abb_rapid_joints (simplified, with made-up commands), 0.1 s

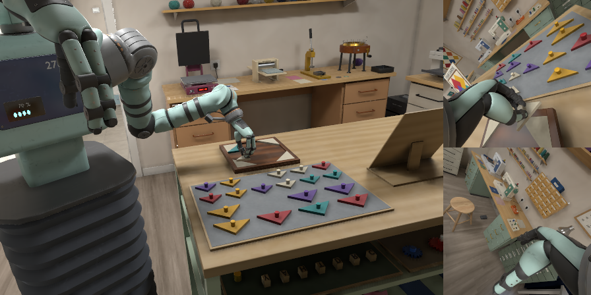R joints 122 48 -92 94 -116 86 -131, 502 -44 443, 0 0 -100, 100 0 0, 81, tips 13 -10 103, 18 89 104, 3 90 105. L joints -34 10 64 115 95 -99 -18, 77 553 69, 0 0 -100, -99 -13 0, 4, tips 13 -30 104, 20 -47 106, 6 -47 106. Torso joints 368. Base. Camera 830 -135 522, -73 57 -39, 64 77 -6
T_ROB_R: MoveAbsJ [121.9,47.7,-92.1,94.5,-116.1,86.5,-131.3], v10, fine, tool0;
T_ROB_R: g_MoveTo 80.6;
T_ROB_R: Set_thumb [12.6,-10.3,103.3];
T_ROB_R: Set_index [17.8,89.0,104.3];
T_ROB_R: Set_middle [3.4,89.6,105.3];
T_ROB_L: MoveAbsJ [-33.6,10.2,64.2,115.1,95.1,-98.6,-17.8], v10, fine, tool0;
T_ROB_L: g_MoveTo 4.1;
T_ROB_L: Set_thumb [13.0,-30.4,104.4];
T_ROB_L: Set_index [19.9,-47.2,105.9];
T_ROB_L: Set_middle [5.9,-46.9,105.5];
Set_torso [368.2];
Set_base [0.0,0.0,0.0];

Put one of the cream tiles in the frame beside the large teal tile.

T_ROB_R: MoveAbsJ [122.0,47.7,-92.0,94.4,-116.0,86.5,-131.3], v10, fine, tool0;
T_ROB_L: MoveAbsJ [-33.9,5.0,69.1,117.3,87.0,-93.8,-10.5], v300, fine, tool0;
T_ROB_L: g_MoveTo 0.0;
T_ROB_L: Set_thumb [12.8,-35.9,102.9];
T_ROB_L: Set_index [19.1,-43.7,104.6];
T_ROB_L: Set_middle [5.6,-44.8,104.6];
